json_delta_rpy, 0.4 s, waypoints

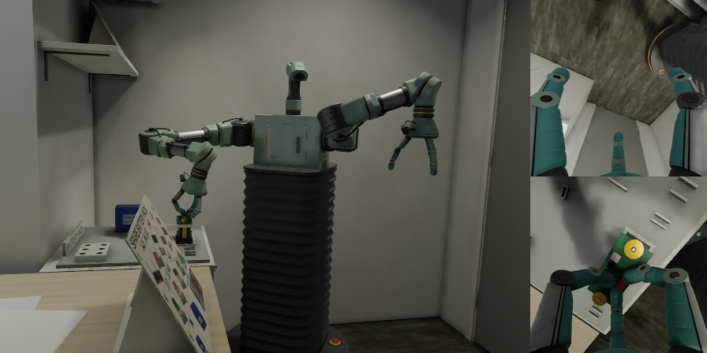R 363 -287 105, 7 -28 -96, -55 79 -27, 17, tips 0 -14 129, 16 6 131, -16 6 131. L 330 501 333, 0 0 -100, 0 -100 0, 142, tips 0 82 147, 71 -41 147, -71 -41 147. Base. Camera 1740 537 470, -93 -35 -13, -36 93 3

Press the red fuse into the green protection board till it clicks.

{"right": {"position": {"x": 0.0, "y": -0.5, "z": -2.7}, "grip": 0.01, "thumb": {"thumb_x": 0.0, "thumb_y": -0.2, "thumb_z": -0.1}, "index": {"index_x": -7.4, "index_y": -1.1, "index_z": -3.8}, "middle": {"middle_x": 7.5, "middle_y": -1.1, "middle_z": -3.9}}, "left": {"position": {"x": 0.0, "y": 0.1, "z": 0.0}, "rotation": {"roll": 0.1, "pitch": 0.0, "yaw": 0.0}}, "base": {"forward": 0.1, "left": 0.1, "turn_left": 0.0}}
